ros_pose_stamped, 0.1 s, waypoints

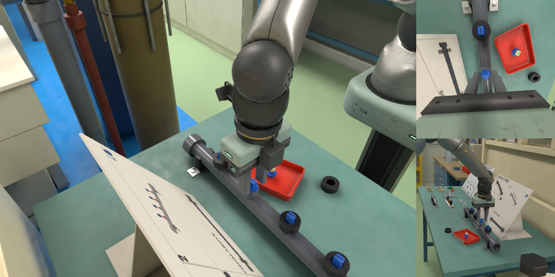R 560 9 87, 0 0 -100, -100 0 0, 30. Camera 814 249 515, -41 -61 -68, -80 59 -4
pose: {position: {x: 0.5601, y: 0.0088, z: 0.0868}, orientation: {x: 0.708, y: -0.706, z: -0.002, w: 0.000}}
gripper: {position: 0.0301}

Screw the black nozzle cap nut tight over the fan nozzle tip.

pose: {position: {x: 0.5521, y: 0.0147, z: 0.1068}, orientation: {x: 0.708, y: -0.706, z: -0.002, w: -0.001}}
gripper: {position: 0.0521}
